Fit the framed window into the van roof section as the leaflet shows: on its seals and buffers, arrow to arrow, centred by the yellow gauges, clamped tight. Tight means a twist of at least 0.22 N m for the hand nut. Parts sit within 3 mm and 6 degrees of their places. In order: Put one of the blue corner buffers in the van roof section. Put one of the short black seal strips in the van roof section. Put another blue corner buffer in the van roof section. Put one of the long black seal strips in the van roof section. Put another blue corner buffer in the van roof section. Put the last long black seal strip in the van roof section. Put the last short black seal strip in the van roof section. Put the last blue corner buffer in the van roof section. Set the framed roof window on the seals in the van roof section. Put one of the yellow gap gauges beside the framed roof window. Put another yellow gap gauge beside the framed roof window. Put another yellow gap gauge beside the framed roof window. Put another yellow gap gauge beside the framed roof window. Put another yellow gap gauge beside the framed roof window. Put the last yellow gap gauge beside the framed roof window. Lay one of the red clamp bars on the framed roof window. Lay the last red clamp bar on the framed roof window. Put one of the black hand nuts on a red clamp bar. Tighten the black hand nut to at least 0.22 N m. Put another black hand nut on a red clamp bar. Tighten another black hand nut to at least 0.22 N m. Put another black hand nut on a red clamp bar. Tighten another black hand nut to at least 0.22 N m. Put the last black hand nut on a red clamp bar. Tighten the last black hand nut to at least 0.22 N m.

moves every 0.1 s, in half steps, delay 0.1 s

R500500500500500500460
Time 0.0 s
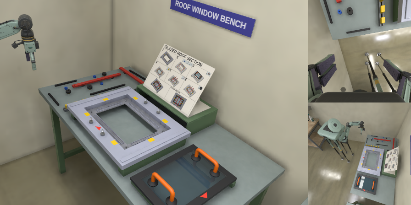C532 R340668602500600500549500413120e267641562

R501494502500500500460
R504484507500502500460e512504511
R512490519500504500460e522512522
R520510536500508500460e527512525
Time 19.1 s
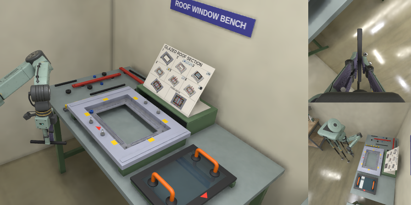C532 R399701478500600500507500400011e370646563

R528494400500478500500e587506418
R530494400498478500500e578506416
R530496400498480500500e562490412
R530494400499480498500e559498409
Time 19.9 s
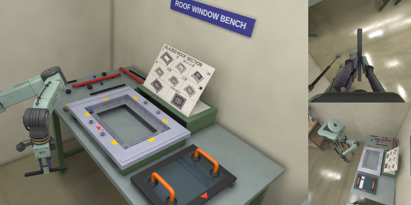C532 R412699434499600501538501407011e398647523

R523498423499484498500e516492426
R521498437498488500500e511496439
R517498453498490500500
R512498466499492498500
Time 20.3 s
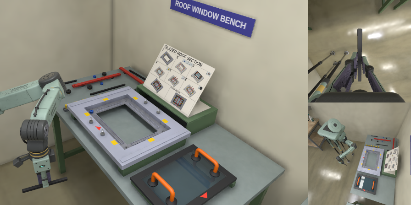C532 R416699420499600500547501412011e401646508

R507500479
R504500491
hold
hold
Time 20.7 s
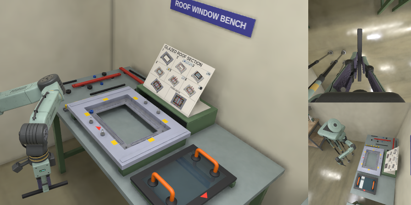C532 R417699417500600500548500412011e401646506

R500498500
B505501501
B513502503
B523503506
R501502502500498502500 B532504508
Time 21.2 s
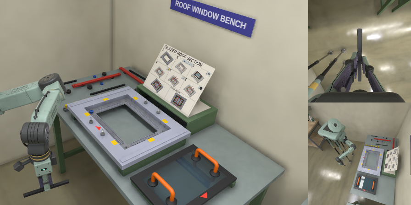C532 R420698420501600500549500413011e405646510

B541505510
R502502500 B548507511
B554508513
B559509514
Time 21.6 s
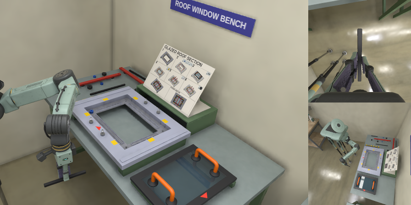C532 R437699436500600500552500415011e420646527

B562509515
B566509516
B567509516
B567510516
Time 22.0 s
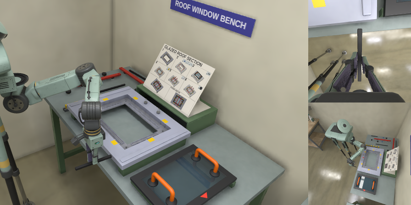C532 R461699462500600500556500417011e440646552

B566510516
B565509516
B560508515
B555508514
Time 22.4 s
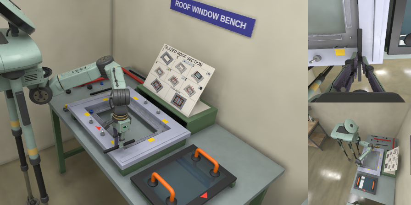C532 R484699489500600500560500420011e458646578

B548507512
B541506510
B533505508
B524503506
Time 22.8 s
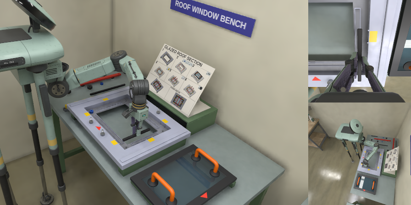C532 R499699509500600500563500422011e470646595

B516502504
B507501502
hold
hold
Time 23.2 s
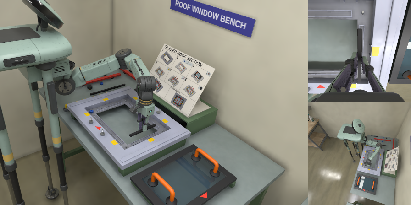C532 R503699515500600500564500423011e472646599

hold
hold
hold
hold
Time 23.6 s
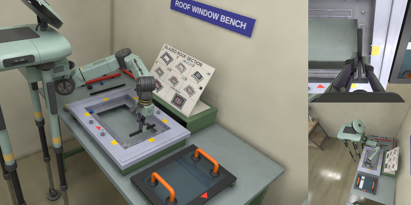C532 R503699515500600500564500423011e472646599

R504512501
R510526502
R514536503
R513538505
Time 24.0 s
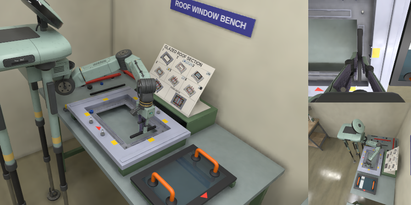C532 R505704515500600500564500423011e473649599

R512532503
R508520502
R504510501500502500500
hold
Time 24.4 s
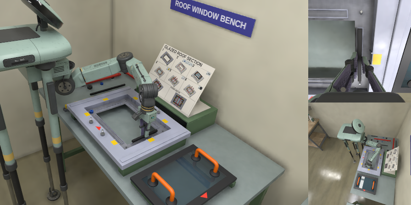C532 R507709516500600500563500422011e474652600

hold
R500500500500500498500
R500502502503500495500
R500504502506500493500
R500506500505502495500
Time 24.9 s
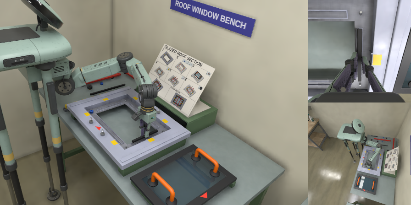C532 R507709516502600502563500422011e474651599

R500510500
R500512500500500500500e500500500
R500512500497500503500e498502508
R500510500494500507500
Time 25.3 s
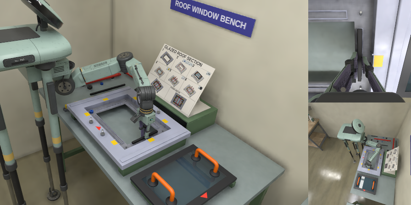C532 R507711516503600503562500422011e474651599

R501510502494500507500
R502510500
R500500500
hold
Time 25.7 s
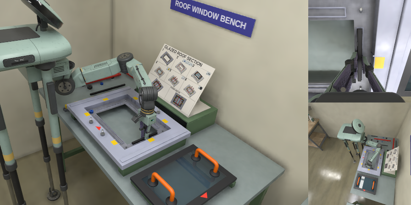C532 R507712516500600500562500422011e474653600

hold
hold
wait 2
R500500500500500500510
hold
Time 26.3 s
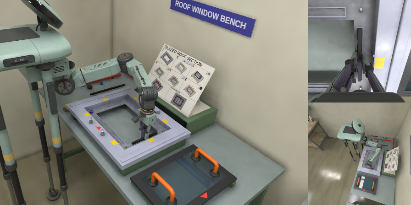C532 R507712516500600500562500422011e474653600

hold
hold
hold
R500490500
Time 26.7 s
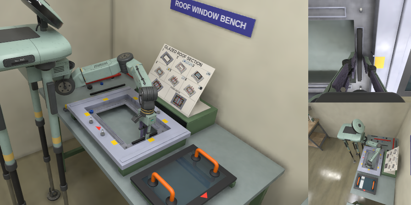C532 R507712516500600500562500422021e474653600

R500476500
R497456503
R493440511500502500500
R483440535500508498500e478468530
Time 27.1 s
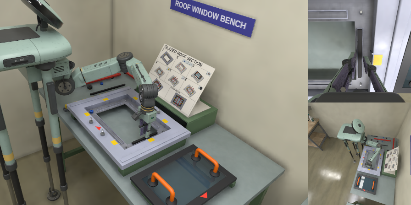C532 R506703517500600500562500421021e473649601

R469452562500512498519e468470558
R460462581502516499500e461480575
R458466589502520500500e458488580
R460468591502520500500e454496581
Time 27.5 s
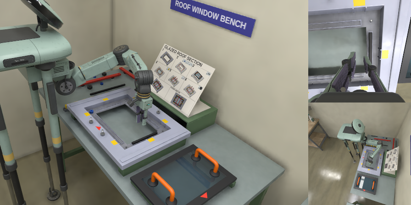C532 R498694533502600501552500415032e464644616

R463468596502520499500e447498582
R467468595502522499500e445502577
R470468598502522499500e441506574
R474468599502522499500e440512570
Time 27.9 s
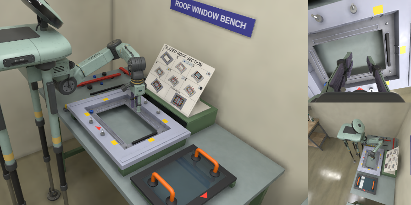C532 R491688551504600501540499408040e452645634

R476468599502522500500e439516566
R481468598502522500500e439518559
R486468600502522499500e425500554
R492468603502522499500e421492547
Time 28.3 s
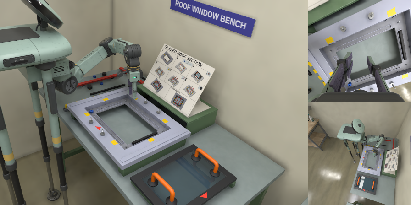C532 R487681572506600501524499403040e437647647

R496468604502522499500e416484540
R502470601500524498500e424492533
R507470600500524498500e428486524
R513470602501524496500e440492519
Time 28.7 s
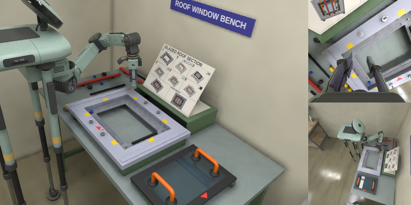C532 R486673598508600499504499400040e419645655

R516470598503522497500e456496514
R522472598503522497500e461488507
R528472599501524496500e474492504
R532472598501524496500e495506503
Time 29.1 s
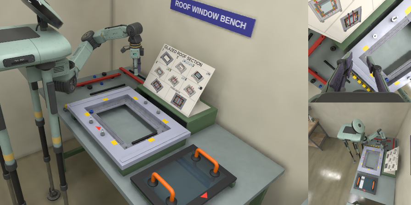C532 R490667617510599499488500401040e411644657

R535474595500522498500e504502499
R541478594500522498500e504482491
R546482591501522496500e515484489
R550484590501522496500e533498489
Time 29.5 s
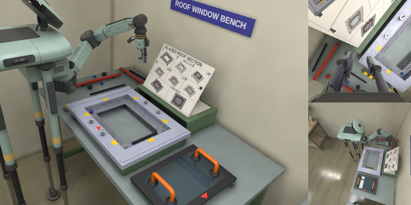C532 R497661638511599496471499404040e413642656

R555490589501522496500e544502486
R561494589501522496500e558500479
R564496585501520496500e569498469
R557514571503518497500e562504474
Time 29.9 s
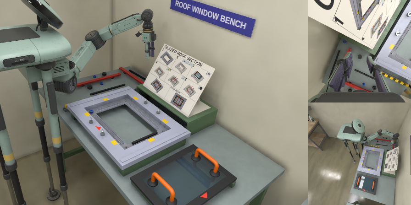C532 R509659658513599492456498410040e426642651

R543540551503514497500e540518487
R534568539503510497500e519534505
R526590527502506499500e502548517
R522602520500504498500e496554524
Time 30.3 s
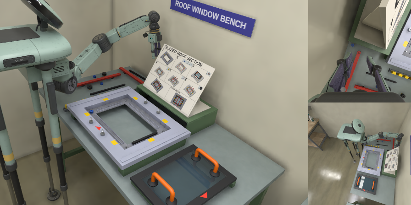C532 R518672670513599491447499415040e431649651

R520602519500504498500e499552520
R520602521500504498500
R518600519500506498500
R516596518
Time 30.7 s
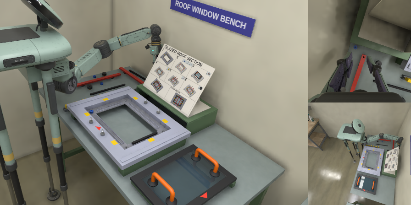C532 R522692674514599491444500417040e432661655

R515582516500504500500
R510566511e501528502
R507556506
R503542503500500498500
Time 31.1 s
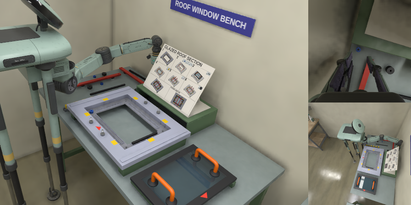C532 R525711677513599490442500419040e433669655

R501528502
R500514502
hold
hold
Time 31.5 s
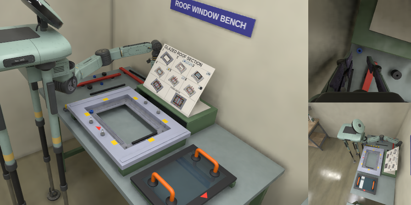C532 R525715677514599490442500419040e432671656

R505514497
R510530494
R510540492
R508542494
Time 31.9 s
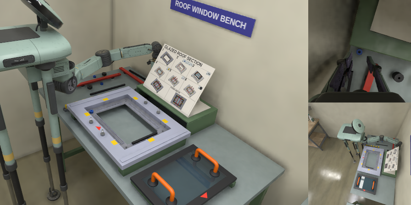C532 R526719676514599490442500419040e433674656

R503538497
R502530499
R500518500
R500510500e500498502
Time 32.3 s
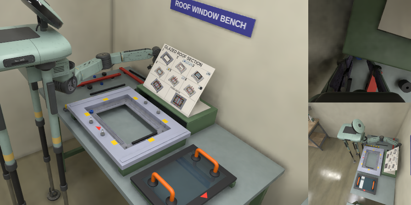C532 R527727675514599490442500419040e433678656

hold
hold
hold
R500500500500500500475
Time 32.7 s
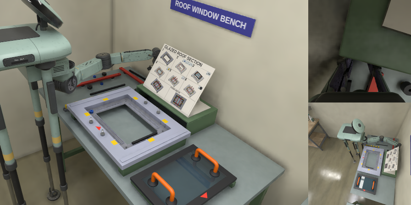C532 R527727676514599490442500419040e433678656

hold
hold
hold
hold
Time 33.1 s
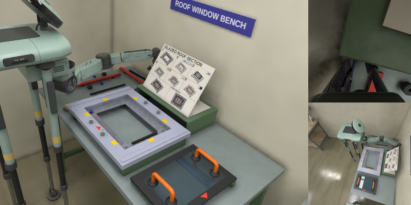C532 R527727676514599490442500419022e433678656

hold
hold
hold
R500500500500500500490
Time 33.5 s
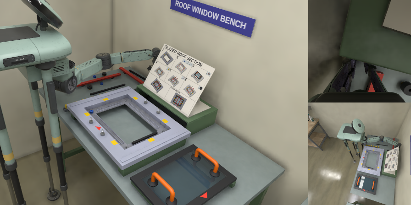C532 R527727676514599490442500419021e433678656

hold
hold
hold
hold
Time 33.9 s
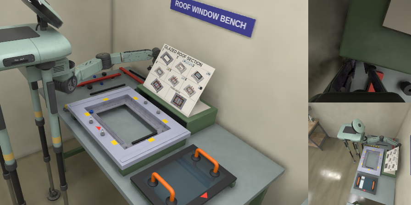C532 R527727676514599490442500419021e433678656

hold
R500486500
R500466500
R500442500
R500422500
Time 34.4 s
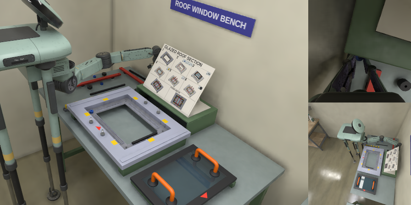C532 R527720676514599490442500419022e433674656

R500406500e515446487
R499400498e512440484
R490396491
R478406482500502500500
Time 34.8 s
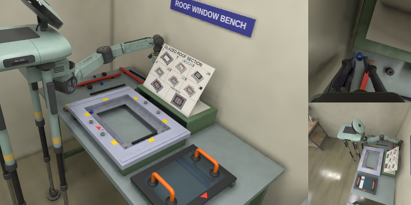C532 R526699675514599490442500419022e435663653

R459420465
R444430452500502502500e446470520
R435436443500504502500e440472520
R432442439498504501500e434476519
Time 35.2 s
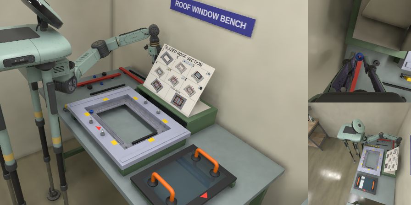C532 R513681663514599491440501420021e424656657

R432460432498504501500e428466516
R430476424498504501500e427470513
R431486418498506501500e438486512
R434490414498506501500e448496510
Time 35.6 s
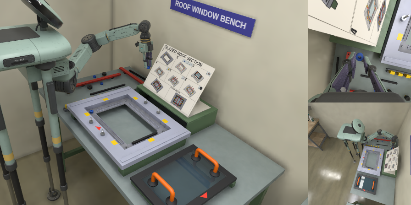C532 R500676649514599491438502422021e408650660

R439496411498506501500e457498506
R444504406e466500504
R451510402495506503500e479500503
R458516400495506503500e489498502
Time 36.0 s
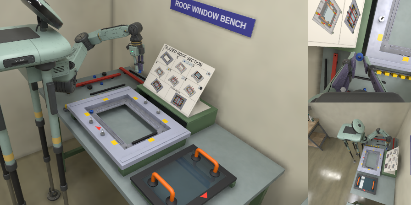C532 R488676629513599490435501424021e400650661

R469520396498506501500e504498499
R480520396498506500500e517496496
R490520395498506500500e537496492
R501522393498506501500e558502491
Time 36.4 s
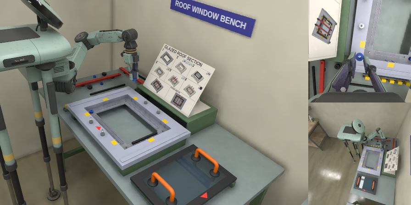C532 R483680606513599489432501427021e404648660

R513524396498506501500e570496484
R523524396498506500500e574488475
R532524399498506500500e580486468
R540524401498506500500e587490461
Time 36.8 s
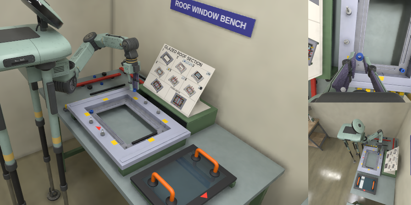C532 R488685584511599489428500430021e421646655

R549522405498506500500e595502457
R554522410499504498500
R560524414499504498500
R565522417499504498500e593528440
